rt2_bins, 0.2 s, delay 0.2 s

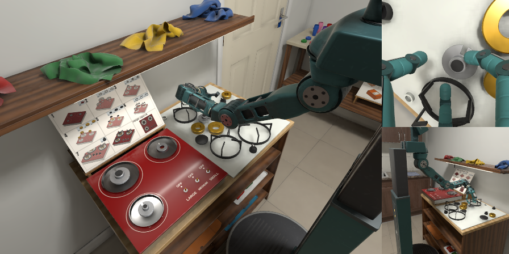R 618 -133 77, 3 -37 -93, -7 92 -37, 59, tips 0 -37 153, 33 19 153, -33 19 153. Base. Camera -42 585 834, 55 -50 -67, -71 -70 -6

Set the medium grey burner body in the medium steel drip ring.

0 128 127 123 128 128 128 175 128 129 127 125 127 127 130 127 127 128 128 128
